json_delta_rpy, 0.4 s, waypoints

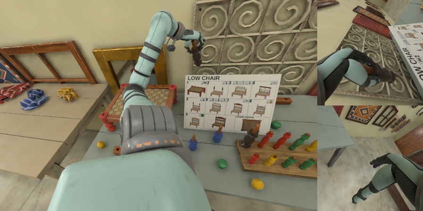R 534 -212 333, -1 0 -100, 100 0 -1, 81, tips 13 -10 103, 18 89 104, 3 90 105. L 303 663 387, 30 33 -90, -96 10 -28, 29, tips 12 -18 104, 20 -59 106, 5 -59 105. Base. Head 81 43. Camera 76 85 641, 2 72 -69, 98 -15 -14

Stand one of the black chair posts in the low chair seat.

{"right": {"position": {"x": 0.1, "y": 0.0, "z": 0.0}}, "left": {"position": {"x": -86.6, "y": 73.0, "z": -41.7}, "rotation": {"roll": -15.5, "pitch": 14.1, "yaw": -5.3}, "grip": 0.17, "thumb": {"thumb_x": 2.2, "thumb_y": -24.2, "thumb_z": -7.1}, "index": {"index_x": -1.4, "index_y": 12.6, "index_z": -3.4}, "middle": {"middle_x": -0.2, "middle_y": 10.8, "middle_z": -3.2}}}
